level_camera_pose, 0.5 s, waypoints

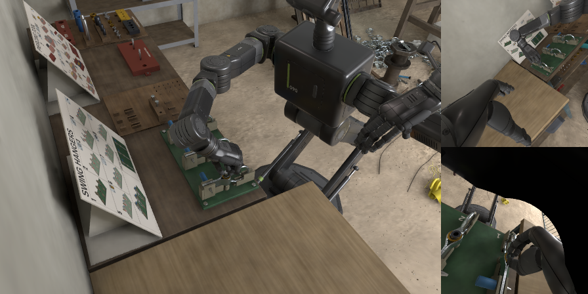R 32 779 679, 1 100 1, 96 -1 29, 7, tips 15 35 124, 24 57 126, 6 58 125, -10 40 66, -21 39 59. L 381 549 583, 0 100 0, 98 0 21, 96, tips 15 12 123, 21 -106 124, 4 -106 125, -13 -107 122, -28 -104 102. Base. Camera 861, 2 71 71, 100 -2 0
R508695420501600501596499529007t500500500i500500500m500500500r500500500l500500500 L595637396500600500598500521096t500500500i500500500m500500500r500500500l500500500 B500500500

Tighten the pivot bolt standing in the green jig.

R508695420500600501593501463000t502514495i498493497m500495497r500500496l501500497 L595637396500600500598500522096
